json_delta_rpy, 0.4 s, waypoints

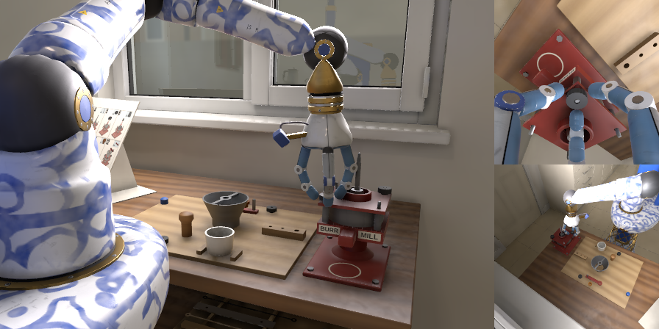R 457 -224 133, 5 -5 -100, 95 31 3, 34, tips 0 -25 146, 21 12 147, -22 12 147. Camera -244 -387 352, 89 41 -23, 42 -91 0

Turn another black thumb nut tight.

{"arm": {"position": {"x": 0.0, "y": 0.5, "z": 0.3}, "rotation": {"roll": 0.9, "pitch": 3.1, "yaw": 52.4}, "grip": 0.22, "thumb": {"thumb_x": 0.0, "thumb_y": 2.0, "thumb_z": 0.0}, "index": {"index_x": -2.0, "index_y": -1.0, "index_z": 0.0}, "middle": {"middle_x": 3.0, "middle_y": -2.0, "middle_z": 0.0}}}
